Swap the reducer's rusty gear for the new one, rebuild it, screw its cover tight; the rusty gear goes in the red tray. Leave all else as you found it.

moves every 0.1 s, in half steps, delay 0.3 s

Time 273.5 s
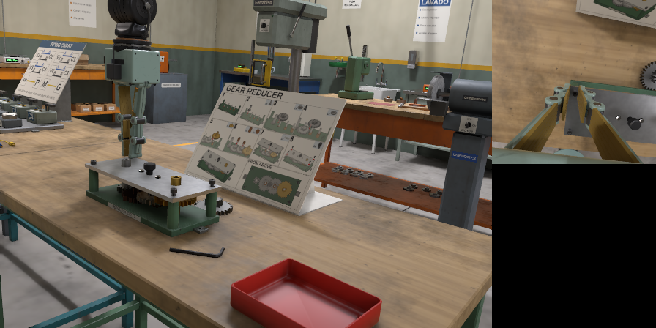C514 R433564525500600498575499434018e388390466

R468500462
R469500479
R479500503
R501500529
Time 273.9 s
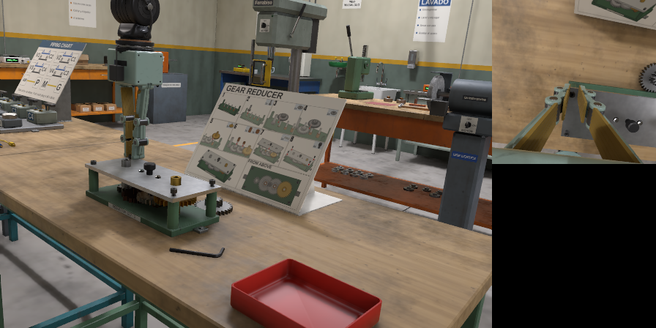C514 R431565520500600501575501434019e386387461

R522500540
R532500538
R531500523
R517500497
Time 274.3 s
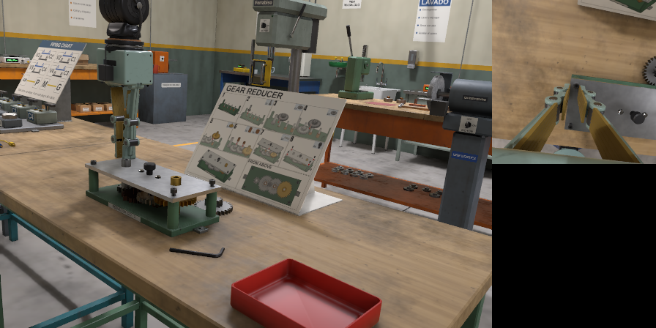C514 R430565521501600500575499434019e386389464

R501500472
R480500462
R468500462
R469500479
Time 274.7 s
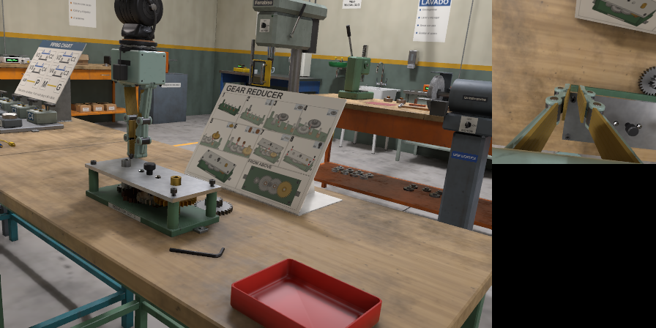C514 R434565524500600499575500434019e388389464

R479500503
R501500529
R520500540
R532500540
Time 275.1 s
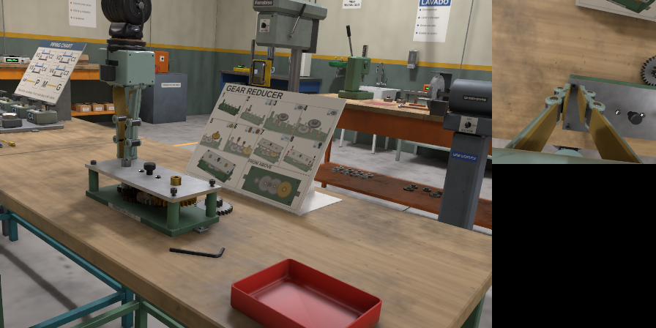C514 R429565519501600501575500434018e384387461

R533502524
R519502497
R501500472
R478498462
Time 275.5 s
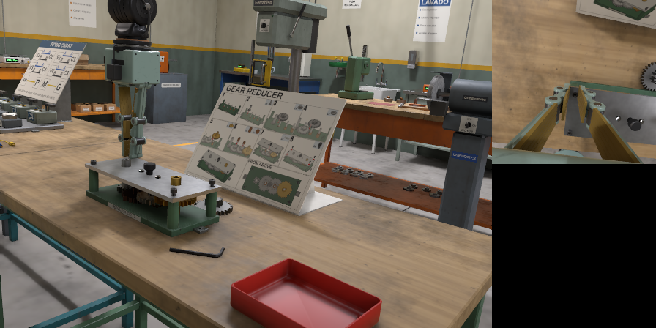C514 R433565525500600499575499434018e388390465

R466500462
R469500481
R479500503
R501500529
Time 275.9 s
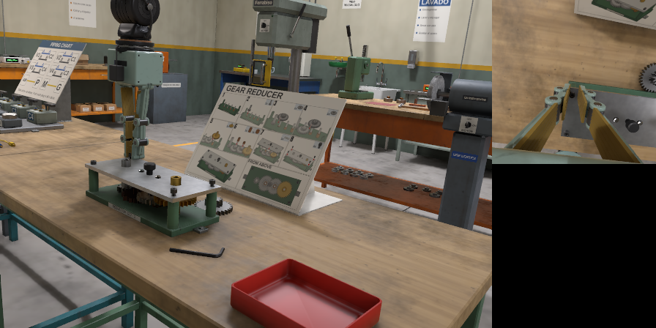C514 R431565520500600501575501434019e386387461

R522500540
R534500540
R533500524
R517500497
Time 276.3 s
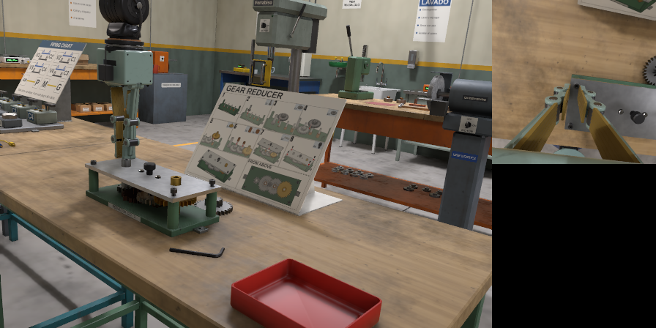C514 R430565521501600500575499434019e386388463

R499500471
R478500462
R468500462
R470500483
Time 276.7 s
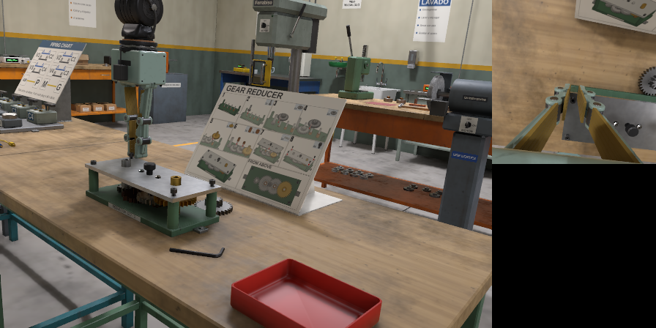C514 R434565524500600500575500434018e388389464

R481500505
R501500529
R522500538
R531500535
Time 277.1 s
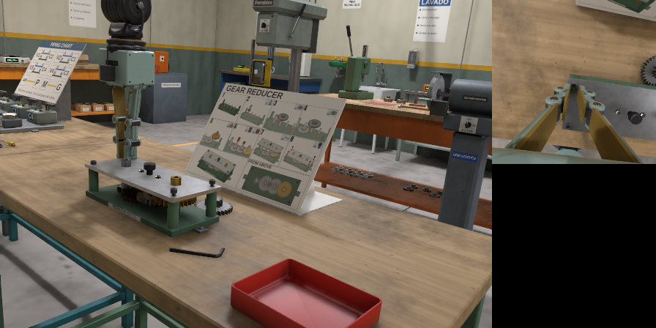C514 R429565519501600501575500434018e384387461

R529500521
R517500495
R501500472
R478500462
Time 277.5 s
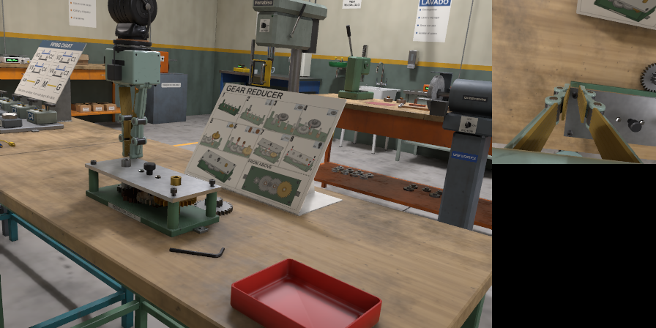C514 R433565525500600499575499434018e388390465

R467500464
R471500481
R481500505
R501500529
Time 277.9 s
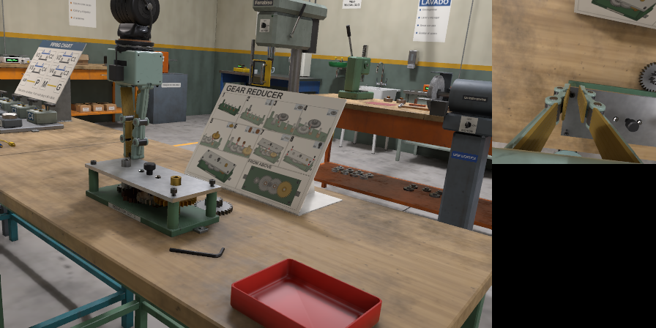C514 R431565520500600501575500434018e386387461

R520500538
R527500533
R524502516
R505500495
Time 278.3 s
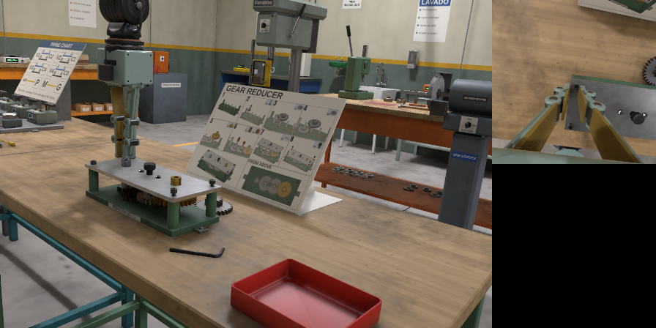C514 R430565522501600500575499434019e386388463

R489500480
R487498484
hold
hold
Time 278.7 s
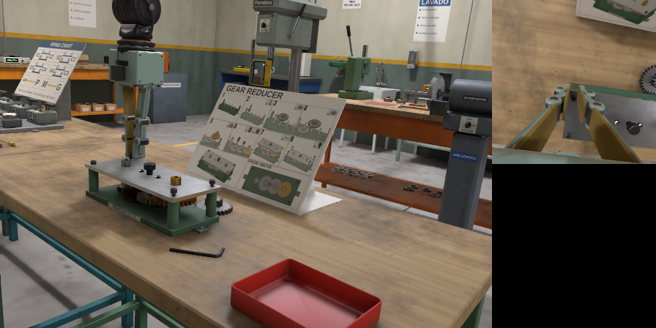C514 R433565524500600500575500434018e387389464

R500500500
R500498500
R500484500
R500470498
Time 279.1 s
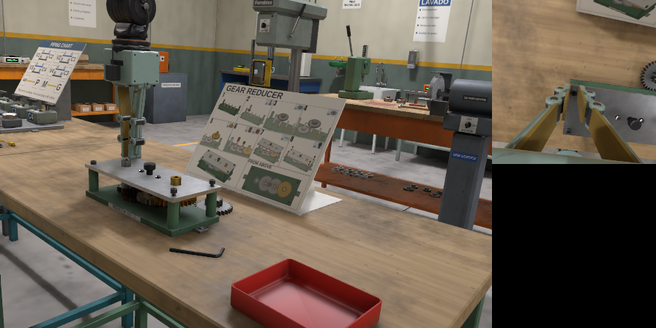C514 R431565522500600500575500434018e386388463

R495468495
R489476490
R478488476
R466498460
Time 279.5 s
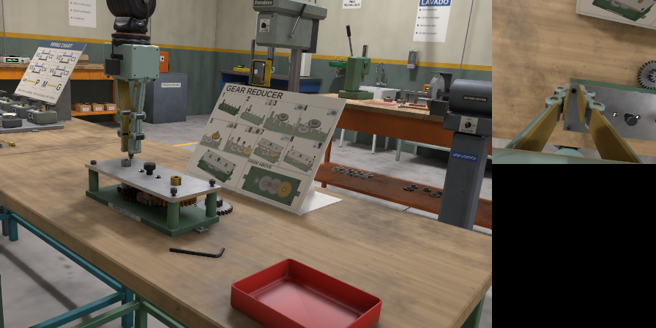C514 R431560521500600500575500434018e384386460

R451504443
R442504434
R449502441
R461502455
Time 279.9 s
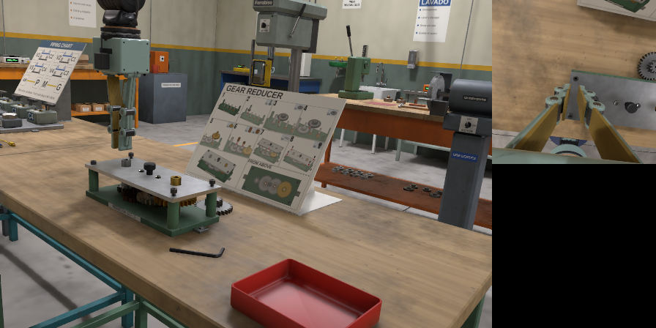C514 R424559513501600501575500434018e379382454

R474504471
R486508486
R497518495
R500526500
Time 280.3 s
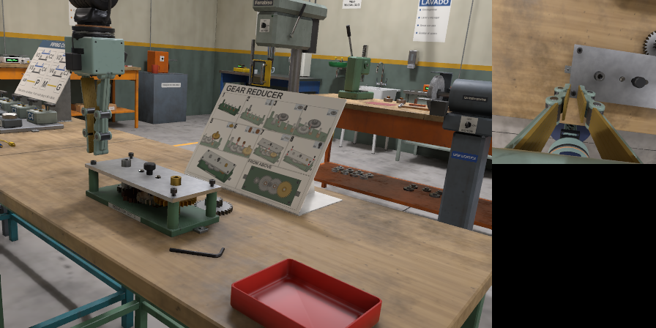C514 R415559503501600501575500434018e374378448

R500524500
R500516500
hold
R500504500
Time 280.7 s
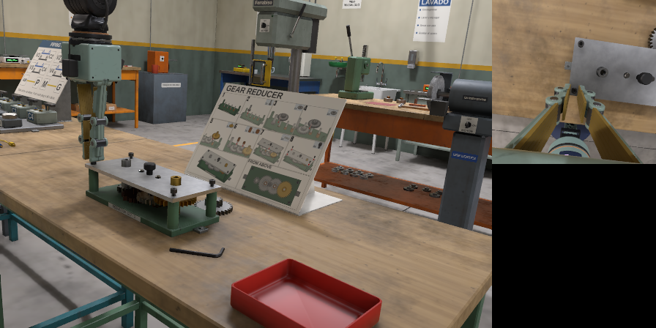C514 R414564502500600500575500434018e376380451

hold
R500500500
R502498502
R510500512
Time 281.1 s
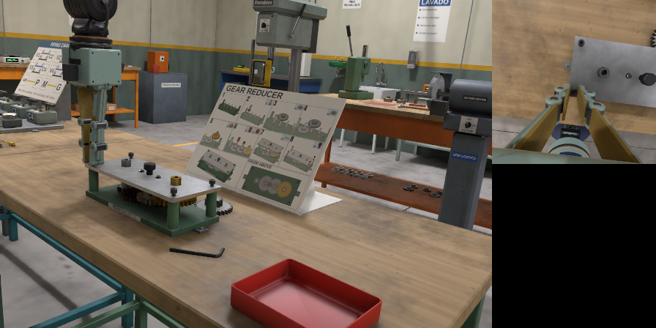C514 R414565502500600500575500434018e377380452

R517502519
R516500503
R503498480
R483498467
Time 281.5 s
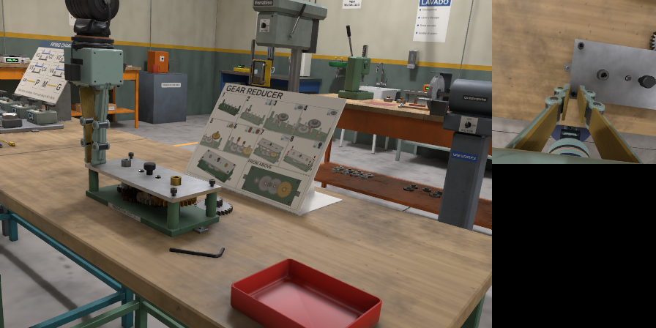C514 R416565505500600500575500434018e378381453

R468502462
R467504478
R477502502
R502500527
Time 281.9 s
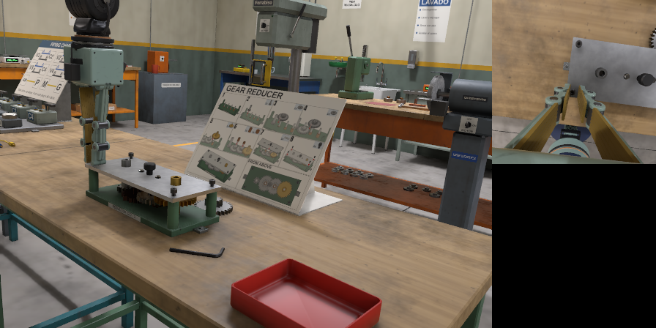C514 R414565500500600502575501434019e376379450

R520498538
R534498540
R531498523
R516500499
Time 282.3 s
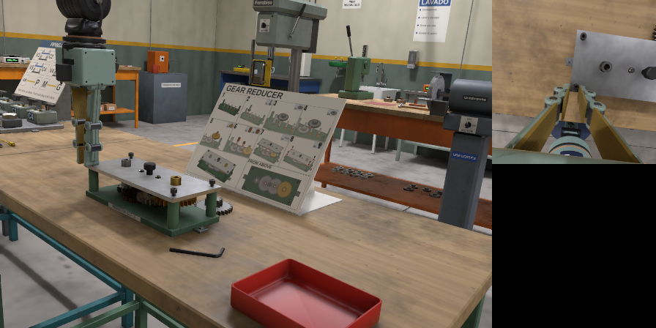C514 R414565503501600499575499434020e376380453

R499500471
R480498462
R468500460
R469500479
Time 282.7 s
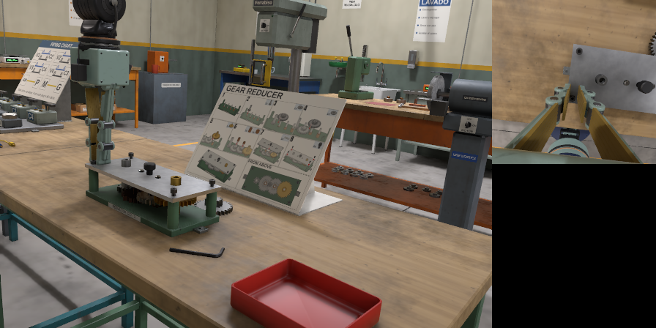C514 R417565504500600500575500434019e378381453

R479500503
R502500527
R520500540
R532502540
